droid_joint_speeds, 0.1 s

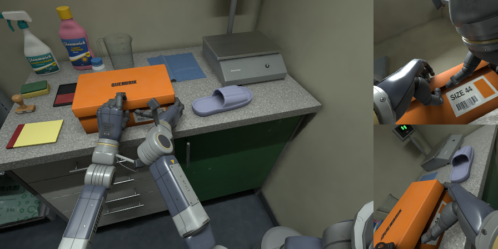R joints -54 31 36 83 -64 -47 132, 653 -48 67, 90 36 -26, 34 -93 -12, 96, tips 15 -27 115, 21 120 115, 4 121 116, -13 121 112, -28 117 92. L joints 9 19 -27 75 -1 27 11, 644 47 103, 92 -37 -14, -13 5 -99, 23, tips 16 -20 106, 17 -73 107, 6 -44 74, -10 -40 66, -22 -39 59. Torso joints 570. Camera 112 -19 523, 67 -17 -72, -24 -97 0

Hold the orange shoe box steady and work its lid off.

[0.00, 0.00, 0.00, 0.00, 0.00, 0.00, 0.00, 0.00, 0.000, 0.000, 0.000, 0.000, 0.000, 0.000, 0.000, 0.000, 0.000, 0.000, 0.000, 0.000, 0.000, 0.000, 0.000, 0.00, 0.00, 0.00, 0.00, 0.00, 0.00, 0.00, 0.80, 0.000, 0.000, 0.000, 0.002, 0.015, 0.000, 0.000, 0.000, 0.000, 0.000, 0.000, 0.000, 0.000, 0.000, 0.000, 0.000]
